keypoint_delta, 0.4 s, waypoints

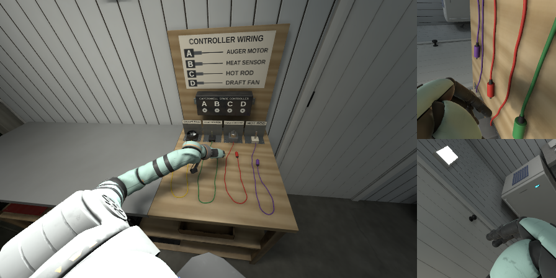R 497 94 32, 2 12 99, 97 25 -5, 81, tips 13 -10 103, 18 89 104, 3 90 105. L 17 509 476, 3 70 71, -100 0 3, 22, tips 13 -14 105, 13 -62 105, 5 -36 62. Base. Head 36 37. Camera 559, -3 65 76, 100 5 0

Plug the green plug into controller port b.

R500500500 L501507504509501499490501500t500493500i500504500m500500499 B500500500 E499500
